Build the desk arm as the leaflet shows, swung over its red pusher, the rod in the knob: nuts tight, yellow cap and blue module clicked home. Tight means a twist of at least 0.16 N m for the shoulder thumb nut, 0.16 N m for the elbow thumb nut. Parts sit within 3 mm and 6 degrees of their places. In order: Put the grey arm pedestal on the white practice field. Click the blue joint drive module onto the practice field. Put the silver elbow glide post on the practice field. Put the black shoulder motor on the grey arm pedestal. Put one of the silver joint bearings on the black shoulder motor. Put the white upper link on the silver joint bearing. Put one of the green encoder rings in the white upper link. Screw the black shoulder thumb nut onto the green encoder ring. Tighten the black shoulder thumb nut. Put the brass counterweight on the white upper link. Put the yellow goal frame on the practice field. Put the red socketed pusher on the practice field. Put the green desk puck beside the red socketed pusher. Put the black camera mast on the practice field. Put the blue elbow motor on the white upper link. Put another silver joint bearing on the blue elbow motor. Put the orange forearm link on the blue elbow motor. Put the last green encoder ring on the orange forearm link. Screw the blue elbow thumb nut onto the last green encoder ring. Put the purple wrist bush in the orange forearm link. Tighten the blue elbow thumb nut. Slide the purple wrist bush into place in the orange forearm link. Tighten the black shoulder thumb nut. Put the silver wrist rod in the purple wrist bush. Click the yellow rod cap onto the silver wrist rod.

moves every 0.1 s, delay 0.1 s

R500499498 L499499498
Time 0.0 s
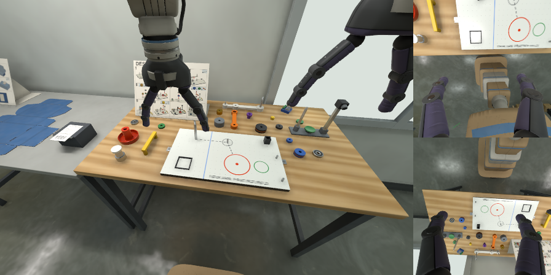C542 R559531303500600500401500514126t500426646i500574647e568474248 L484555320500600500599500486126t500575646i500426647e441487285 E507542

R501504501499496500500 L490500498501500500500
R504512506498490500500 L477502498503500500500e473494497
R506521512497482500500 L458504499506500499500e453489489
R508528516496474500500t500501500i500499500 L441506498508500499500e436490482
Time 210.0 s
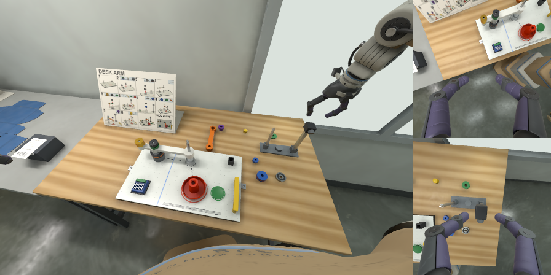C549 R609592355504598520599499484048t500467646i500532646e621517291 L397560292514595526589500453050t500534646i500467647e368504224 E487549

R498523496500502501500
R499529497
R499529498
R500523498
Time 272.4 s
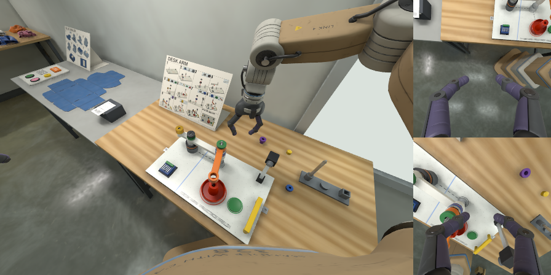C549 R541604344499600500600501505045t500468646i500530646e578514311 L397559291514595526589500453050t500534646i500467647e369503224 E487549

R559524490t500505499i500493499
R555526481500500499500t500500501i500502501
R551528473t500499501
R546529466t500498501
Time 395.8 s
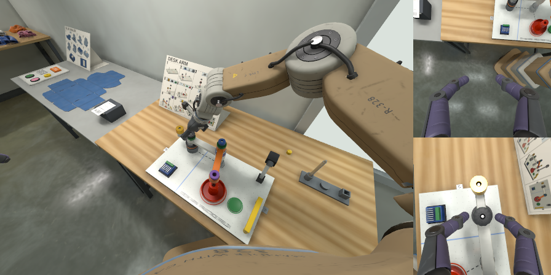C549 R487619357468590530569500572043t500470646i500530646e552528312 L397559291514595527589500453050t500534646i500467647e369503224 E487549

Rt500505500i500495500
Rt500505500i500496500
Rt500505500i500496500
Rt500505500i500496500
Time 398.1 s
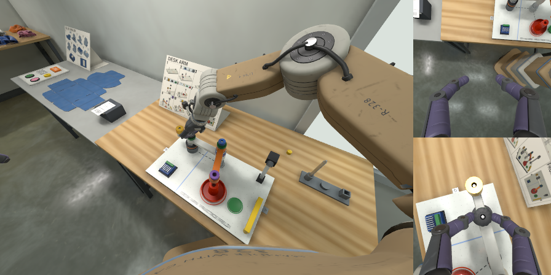C549 R487619357474590535581500559028t500479645i500523646e549528312 L397559291514595526589500454050t500534646i500467647e369503224 E487549

R502498499i500461480
hold
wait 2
Rt500513495i500478492
Rt500501500i500499500
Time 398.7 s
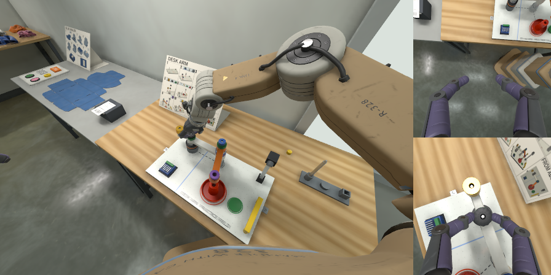C549 R487619357477590537584499554029t500478645i500524646e547528311 L397559291514595526589500453050t500534646i500467647e370503224 E487549

Rt500498500i500502500
Rt500496500i500504500
Rt500491500i500509500
Rt500490500i500508500
hold
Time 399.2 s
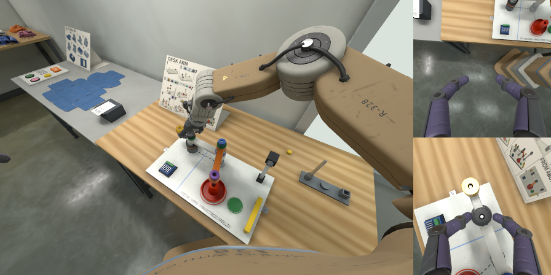C549 R487619357477590537585499553045t500469645i500531647e547528311 L397559291514595526589500453050t500534646i500467647e370503224 E487549

Rt500497501i500502500
R501493498
R502483499
R510477501499501500500
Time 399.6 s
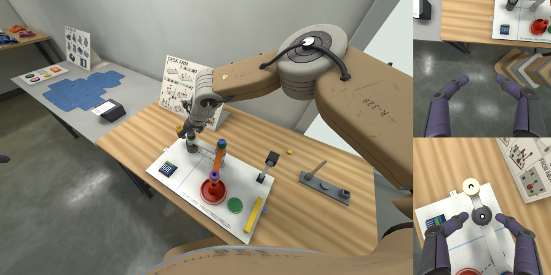C549 R487618357477590537585500553050t500466646i500533647e547528311 L397559291514595526589500453050t500534646i500467647e370503224 E487549

R523477505498502499500
R540481506497504499500t500511500i500489500
R555486505495506498500t500507498i500490498
R564491499494507497500t500504500i500496500
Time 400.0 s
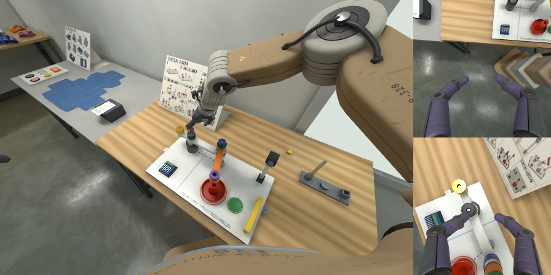C549 R499609359479591536587500550041t500471646i500529647e555521312 L397559291514595526589500453050t500534646i500467647e370503224 E487549

R567495492494507496500t500504500i500496500
R565499484494508496500t500511498i500486497
R563502476493508497500t500504500i500496500
R560507469493508497500t500507498i500489497
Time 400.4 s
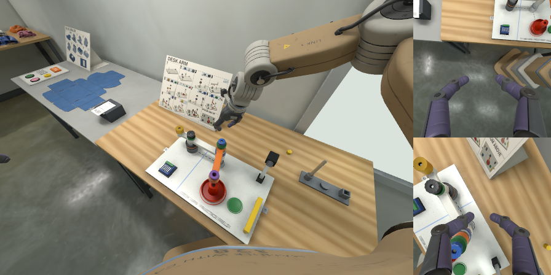C549 R525608355487595530592500540022t500480645i500519645e575516312 L397559291514595526589500453050t500534646i500467647e369503224 E487549

R555511464493508497500t500497502i500505502e544508493
R543514466494506498500t500497501
R530517472496504498500
R517515482
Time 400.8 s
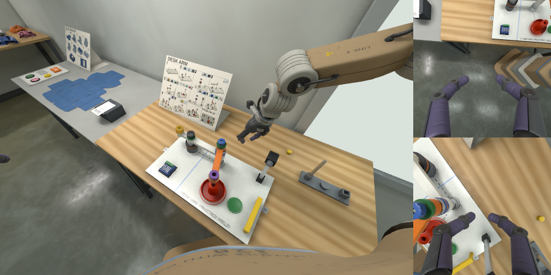C549 R545613341492597523595501531025t500478646i500520646e594517309 L397559291514595527589500453050t500534646i500467647e369503224 E487549

R507507491498501499500
R501501497
R500499499
hold
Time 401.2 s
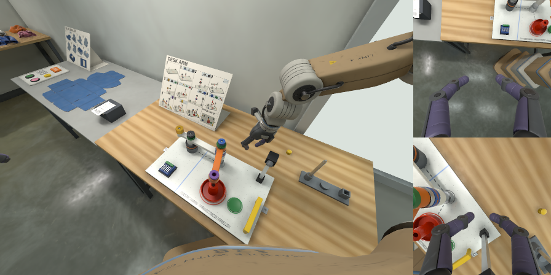C549 R548616338493598521596500529028t500477646i500522647e597520308 L397559292514595526589500453050t500534646i500467647e369503224 E487549

hold
hold
R500499500
hold
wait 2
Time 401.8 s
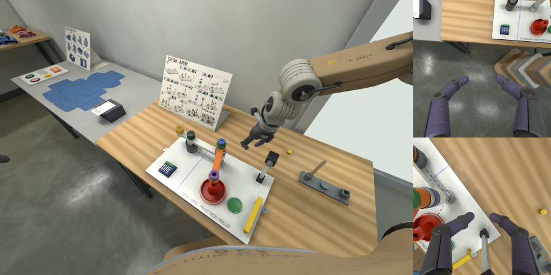C549 R548616338493598521596500530028t500477646i500522647e596520308 L397559291514595526589500453050t500534646i500467647e369503224 E487549

L501498499
R501494499e503504501 L501493499e501494501
R501486499e507503501 L501486498e501486501
R501478499e507500501 L502478498e501479501
R501474499e506496500 L501473499e502476502
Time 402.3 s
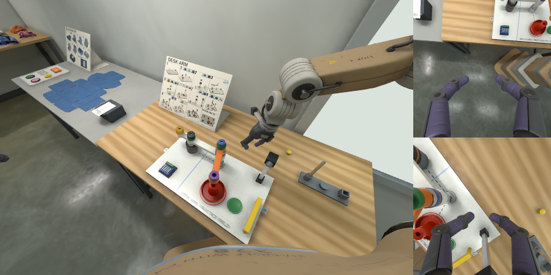C549 R548616338493598521596500530028t500477646i500522647e598523308 L397558292514595527589500453050t500534646i500467647e369503224 E487549

R501475499e504494500 L501474499e502477503
R501478499e502493501 L501478499e501479503
R500479499e501494501 L501479499e501479502
R501482499e501497501 L501481499e500480502
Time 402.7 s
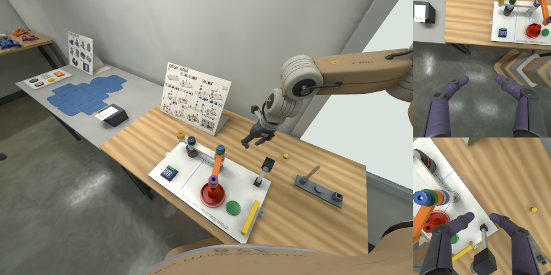C549 R548615338493598521596500529028t500477646i500522647e600529309 L397557292514595526589500453050t500534646i500467647e370501224 E487549

R501490498e501503501 L501489499e499486502
Re500506501
hold
hold
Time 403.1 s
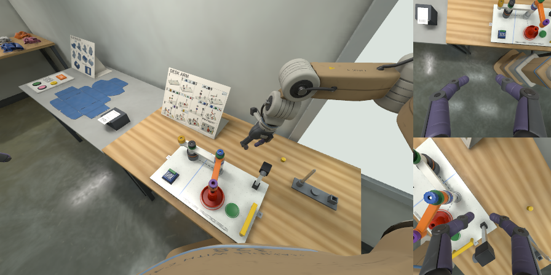C549 R548617338493598521596500529028t500477646i500522647e601536309 L397559292514595526588500453050t500534646i500467647e369503224 E487549

hold
R512498496500501500500e508493496 L501498498
R526499492499502500500e518485490
R542499487497504499500e530486483
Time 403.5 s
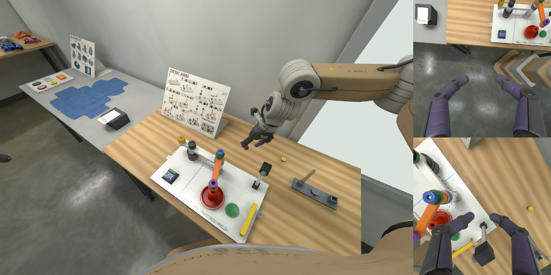C549 R549617338494598521596500529028t500477646i500522647e602535308 L397560292514595526589500453050t500534646i500467647e369503224 E487549

R553500483495506499500e535491477
R559499482494508498500e537492473
R560501482493508498500
R561500481492509498500
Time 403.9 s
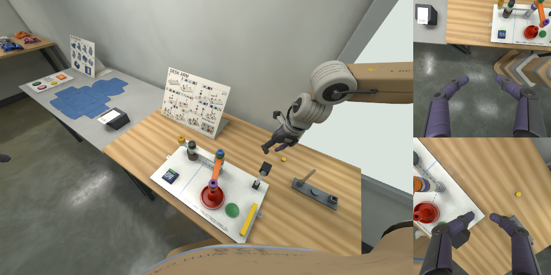C549 R569617332497599516598500521028t500477646i500522647e616530299 L397559292514595527589500453050t500534646i500467647e369503224 E487549

R560500482492509499500
R559501482493508499500
R556501483494507499500
R546500485495505498500
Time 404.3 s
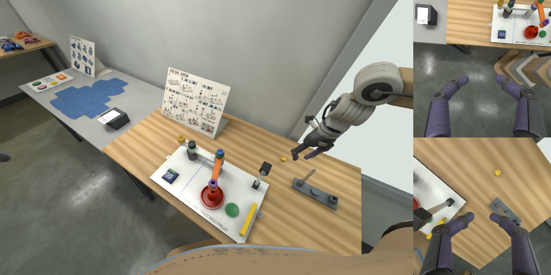C549 R594618324499600505600501509028t500477646i500522647e630532284 L397559292514595526589500453050t500534646i500467647e369503224 E487549

R533499489497503499500
R517499494
hold
R500498499
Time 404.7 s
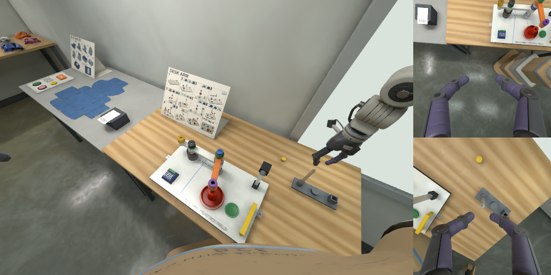C549 R609618319499600501600501504028t500477646i500522647e635535275 L397559292514595526589500453050t500534646i500467647e369503225 E487549

R499498499500500499500
hold
hold
hold
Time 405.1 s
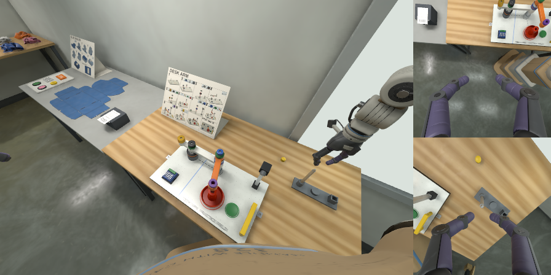C549 R609618319500600501600500504028t500477646i500522647e635535275 L397559292514595526589500453050t500534646i500467647e369503225 E487549

hold
hold
R499498499
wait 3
R499512500
R499525500499500500500
R500530500
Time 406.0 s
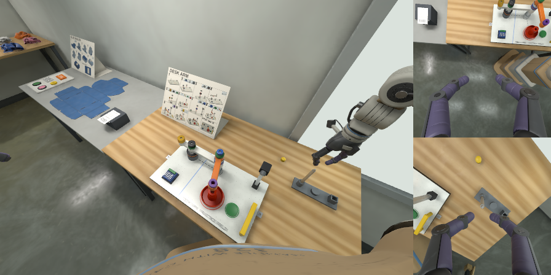C549 R609620319500600501600500504028t500477646i500522647e635535276 L397559292514595527589500453050t500534646i500467647e369503225 E487549

R500530500
R500524499e497503507
R500517498
R500507499
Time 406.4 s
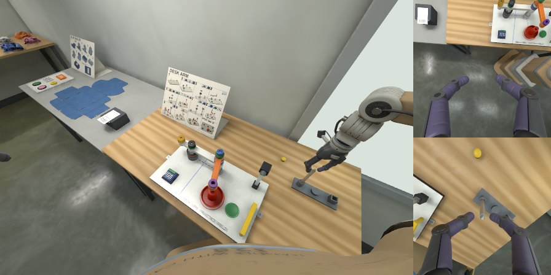C549 R609633319500600499600500504028t500477646i500522647e633538280 L397559292514595526589500453050t500534646i500467647e369503224 E487549

hold
hold
Rt500505500i500495500
hold
Rt500505500i500495500
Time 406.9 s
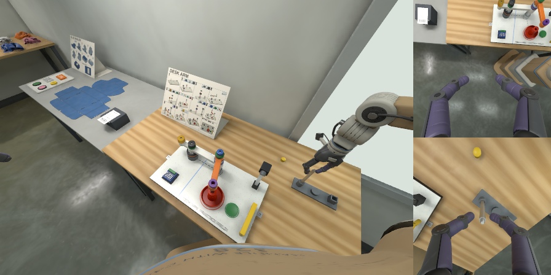C549 R609635320500600500600500504027t500478646i500521647e632538280 L397559292514595526589500453050t500534646i500467647e369503225 E487549

Rt500505500i500495500
Rt500505500i500495500
Rt500505500i500495500
Rt500505500i500494500
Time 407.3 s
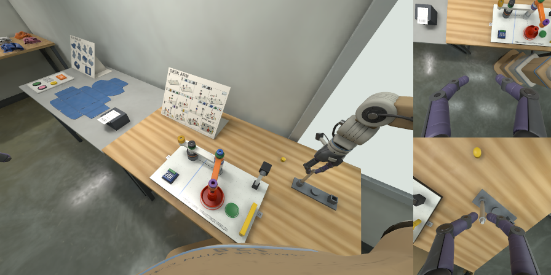C549 R609635320500600500600500504014t500485646i500515647e632538280 L397559292514595526589500453050t500534646i500467647e369503225 E487549

Rt500505500i500494500
Rt500505497i500491496
Rt500516491i500475486
Rt500526484i500462474
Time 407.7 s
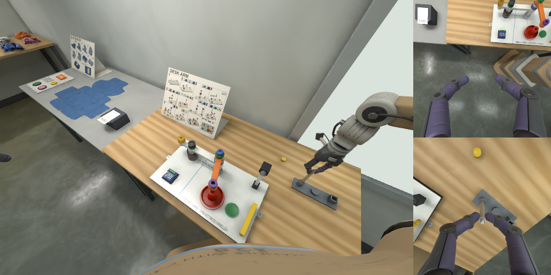C549 R609635320500600500600500504007t500488646i500512647e633538280 L397559292514595526589500453050t500534646i500467647e369503225 E487549

Rt500529483i500460472
hold
hold
R500489498
R499479498
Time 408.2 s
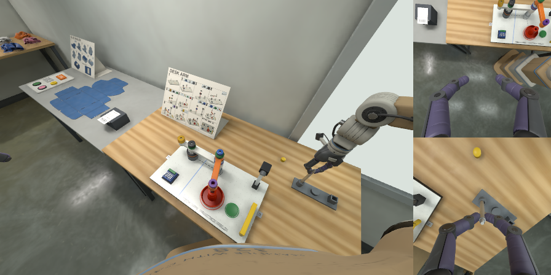C549 R609635320500600500600500504005t500489645i500511646e632538280 L397559292514595526589500453050t500534646i500467647e369503224 E487549

R499472498
R496469497
R484464490
R469460482
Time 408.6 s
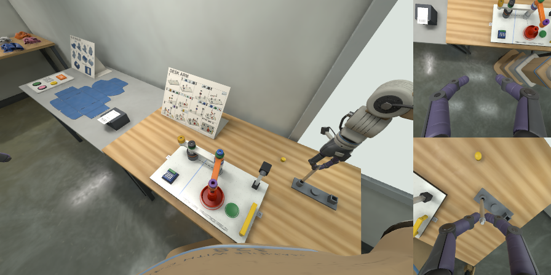C549 R608625319500600500600500504005t500489645i500511646e634536277 L397559292514595526589500453050t500534646i500467647e369503225 E487549

R456462477e492479511
R447467474e484472521
R441472475e474465530
R439477478e464460535
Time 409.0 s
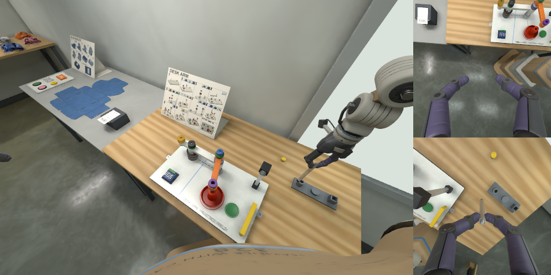C549 R591610311500600501600500504005t500489645i500511646e632528280 L397559292514595526589500454050t500534646i500467647e369503225 E487549

R437480481e452460538
R435482483e445464537
R433485486e438470534
R432487489
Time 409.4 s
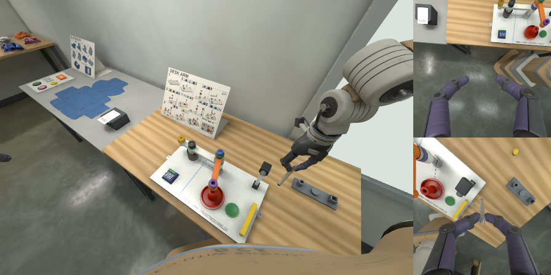C549 R566602304501600501600499504005t500489645i500511646e614512296 L397559292514595526589500454050t500534646i500467647e369503225 E487549

R431488494
R433489498
R432491502
R436492505
